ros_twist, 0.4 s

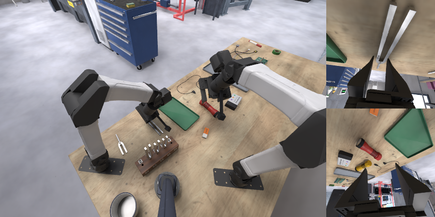R 357 -181 976, 47 7 -88, -21 98 -4, 75. L 310 119 834, 32 34 -88, -72 69 1, 35. Camera -85 7 1459, 61 6 -79, 9 -100 0

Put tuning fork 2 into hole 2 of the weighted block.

right_twist: {linear: {x: 0.000, y: 0.000, z: 0.000}, angular: {x: 0.00, y: 0.00, z: 0.00}}
right_gripper: {position: 0.075}
left_twist: {linear: {x: 0.002, y: 0.000, z: -0.001}, angular: {x: 0.00, y: 0.00, z: 0.00}}
left_gripper: {position: 0.014}
